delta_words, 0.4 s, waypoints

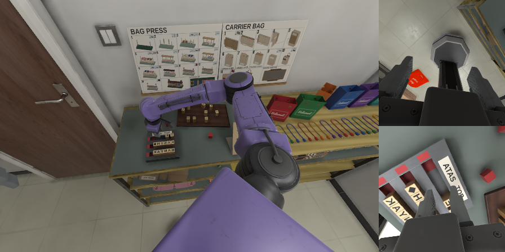R -163 603 447, -4 99 16, 16 -15 98, 27. L -394 291 58, 0 100 0, 69 0 72, 94. Head -46 51. Camera 697, 0 78 63, 100 0 0

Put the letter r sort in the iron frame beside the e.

R right 48 down 3 away 93 tipaway 14 cw 28 tipleft 12 L right 0 tipaway 0
